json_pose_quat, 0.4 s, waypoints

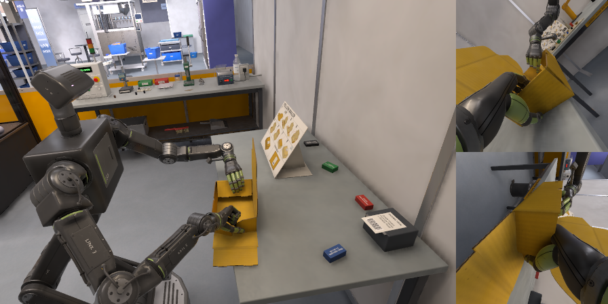R 544 -116 808, 76 -4 -64, 5 100 -1, 0, tips 15 35 124, 17 46 124, 7 45 62, -10 43 56, -22 42 51. L 556 119 814, 15 -55 -82, 11 84 -54, 58, tips 15 -13 125, 21 -86 126, 4 -85 125, -13 -82 122, -27 -82 109. Base. Camera 453 -844 1530, 8 88 -47, 99 -13 -8
{"right": {"position": [0.544, -0.116, 0.808], "rotation": [0.422, 0.023, 0.906, -0.014], "gripper": 0.000, "thumb": [0.015, 0.035, 0.124], "index": [0.017, 0.046, 0.124], "middle": [0.007, 0.045, 0.062], "ring": [-0.010, 0.043, 0.056], "little": [-0.022, 0.042, 0.051]}, "left": {"position": [0.556, 0.119, 0.814], "rotation": [0.086, 0.032, 0.954, -0.285], "gripper": 0.058, "thumb": [0.015, -0.013, 0.125], "index": [0.021, -0.086, 0.126], "middle": [0.004, -0.085, 0.125], "ring": [-0.013, -0.082, 0.122], "little": [-0.027, -0.082, 0.109]}, "base": [0.000, 0.000, 0.000]}

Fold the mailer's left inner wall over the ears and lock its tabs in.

{"right": {"position": [0.543, -0.116, 0.801], "rotation": [0.423, 0.021, 0.906, -0.014], "thumb": [0.026, 0.071, 0.105], "index": [0.023, 0.020, 0.109], "middle": [0.007, 0.045, 0.063], "ring": [-0.011, 0.043, 0.056], "little": [-0.022, 0.042, 0.050]}, "left": {"position": [0.562, 0.121, 0.811], "rotation": [0.089, 0.042, 0.972, -0.214], "gripper": 0.048, "thumb": [0.015, -0.019, 0.124], "index": [0.021, -0.081, 0.125], "middle": [0.004, -0.082, 0.125], "ring": [-0.013, -0.081, 0.122], "little": [-0.028, -0.081, 0.109]}, "base": [0.000, 0.001, 0.001]}
